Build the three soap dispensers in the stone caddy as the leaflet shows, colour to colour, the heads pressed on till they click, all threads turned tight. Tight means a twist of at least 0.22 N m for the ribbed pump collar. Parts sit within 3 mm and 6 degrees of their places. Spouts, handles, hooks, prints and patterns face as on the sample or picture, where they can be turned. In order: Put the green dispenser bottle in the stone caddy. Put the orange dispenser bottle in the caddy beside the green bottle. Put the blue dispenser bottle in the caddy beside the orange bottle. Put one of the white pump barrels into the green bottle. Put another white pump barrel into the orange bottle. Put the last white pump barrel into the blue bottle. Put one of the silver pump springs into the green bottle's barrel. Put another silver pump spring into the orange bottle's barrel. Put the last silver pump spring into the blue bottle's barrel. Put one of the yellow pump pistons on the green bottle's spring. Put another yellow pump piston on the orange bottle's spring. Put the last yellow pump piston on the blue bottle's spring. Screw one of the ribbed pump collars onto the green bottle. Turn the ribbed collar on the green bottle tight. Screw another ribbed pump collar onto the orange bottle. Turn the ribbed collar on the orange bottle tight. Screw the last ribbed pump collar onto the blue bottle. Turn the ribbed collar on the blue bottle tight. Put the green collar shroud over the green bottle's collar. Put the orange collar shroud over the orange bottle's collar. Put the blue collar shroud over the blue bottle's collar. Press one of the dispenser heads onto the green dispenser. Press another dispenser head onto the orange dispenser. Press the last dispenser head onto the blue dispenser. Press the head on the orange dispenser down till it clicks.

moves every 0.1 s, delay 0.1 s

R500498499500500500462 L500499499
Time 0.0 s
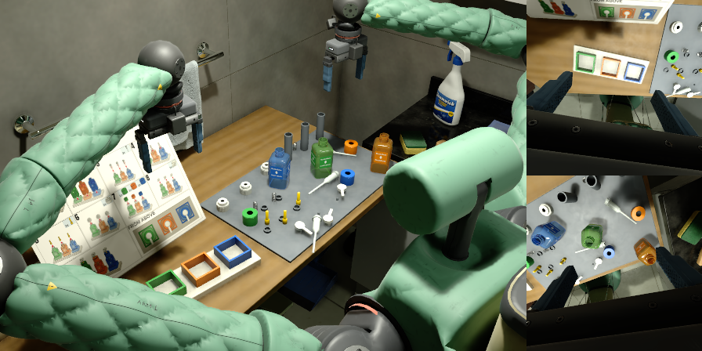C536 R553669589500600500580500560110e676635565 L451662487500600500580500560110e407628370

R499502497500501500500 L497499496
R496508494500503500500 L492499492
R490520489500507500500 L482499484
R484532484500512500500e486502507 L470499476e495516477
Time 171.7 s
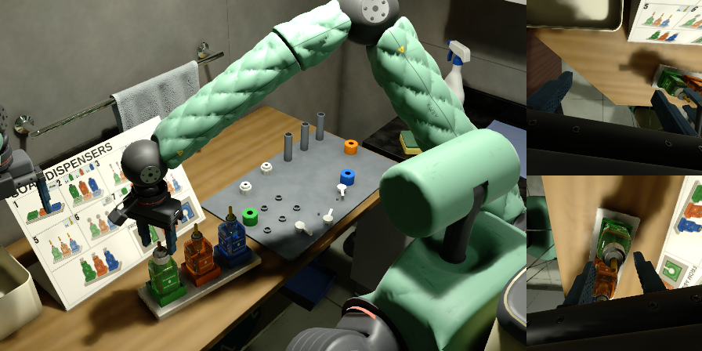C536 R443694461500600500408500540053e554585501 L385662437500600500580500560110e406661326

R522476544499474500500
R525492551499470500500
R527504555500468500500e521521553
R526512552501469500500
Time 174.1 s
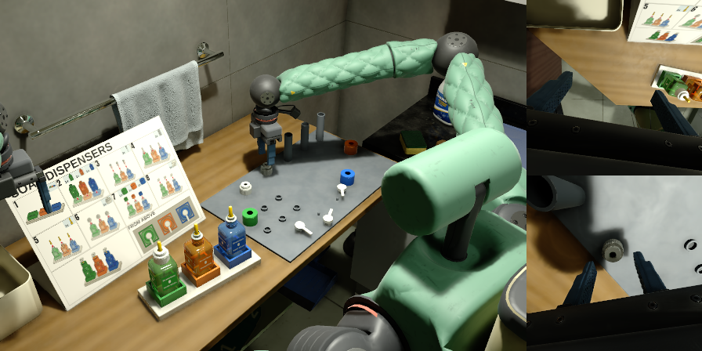C536 R500725578500600500543500410053e625645580 L385662437500600500580500561110e406662326

hold
hold
hold
R501505500
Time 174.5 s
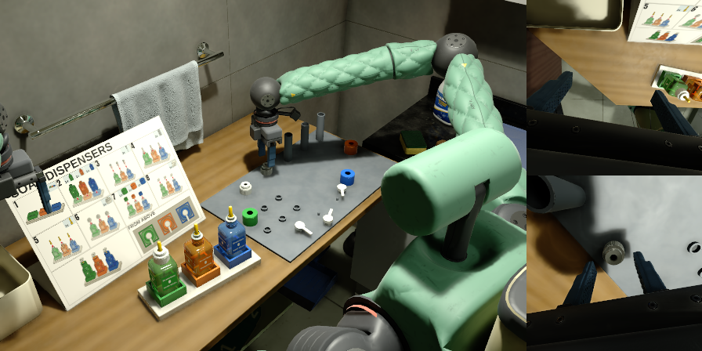C536 R500725578500600500542500409053e625645580 L385662437500600500580500560110e406662326

R501511501
R502514501
R502513500e492506502
R501511499
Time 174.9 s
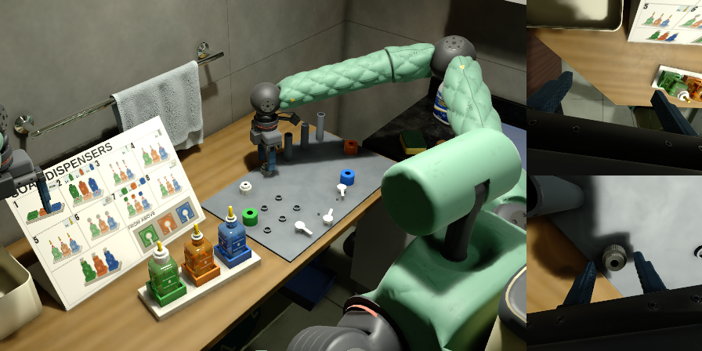C536 R500731579500600500542500409053e624647581 L385662438500600500580500560110e406662326

R501508499
hold
R501500500
hold
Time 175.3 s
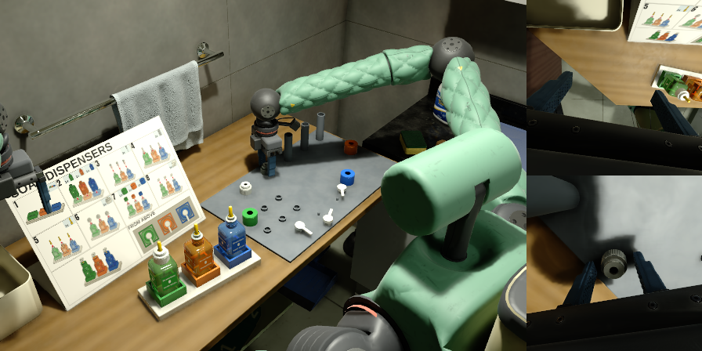C536 R500734579500600500542500409053e624648581 L385662437500600500580500560110e406662326

hold
R501499500500500500494
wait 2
R502498500500500500494
hold
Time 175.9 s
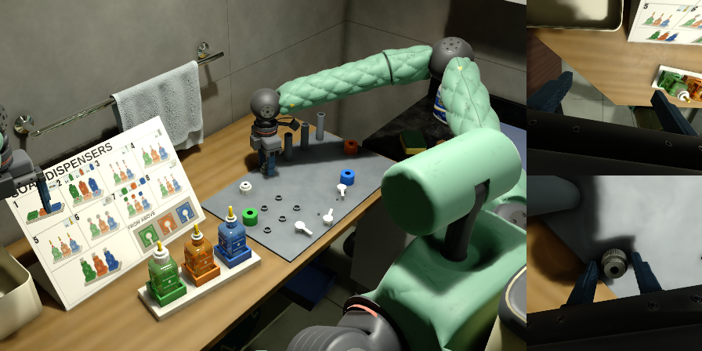C536 R500734579500600500542500409041e623648581 L385662437500600500580500560110e406662326

R501498500500500500494
hold
R501499499500500500494
hold
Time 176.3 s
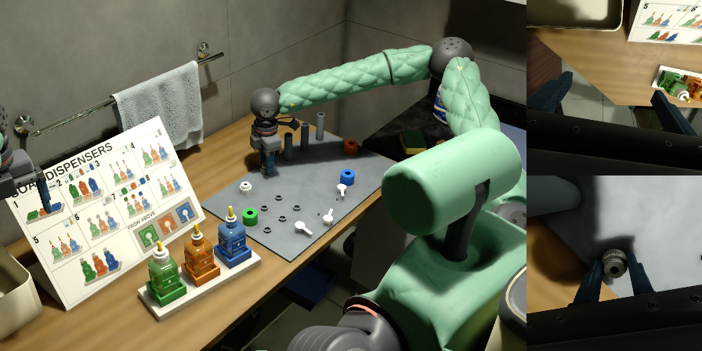C536 R500734579500600500542500409034e623648581 L385662437500600500580500560110e406662326

R502499500500500501494
R502498500
R501493499
R500486496500498500500
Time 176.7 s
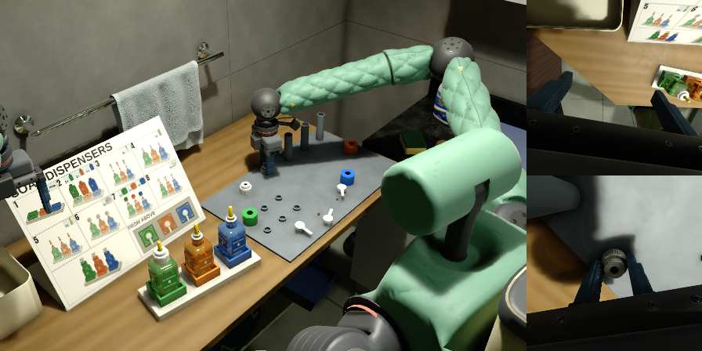C536 R500733579500600500542500409033e624648581 L385662437500600500580500561110e406662326

R496477486500490500500
R492471474500482500500
R486471460500473500500e478488495
R483474450500467500500
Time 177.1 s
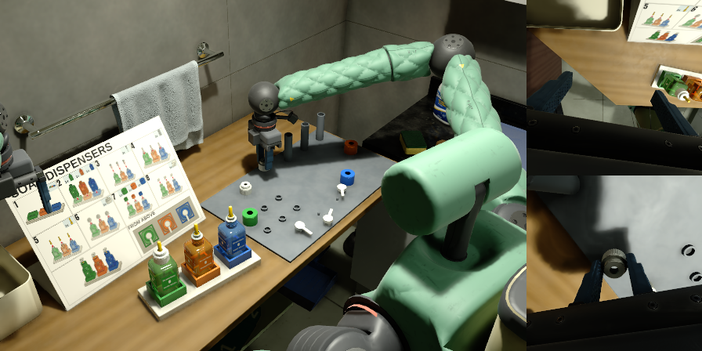C536 R497724571500600500558500419033e620643579 L385662437500600500580500561110e406662326

R482476447500464500500
R481477446500463500500
R482478447500463500500e465494494
R482478448499464500500e465492492
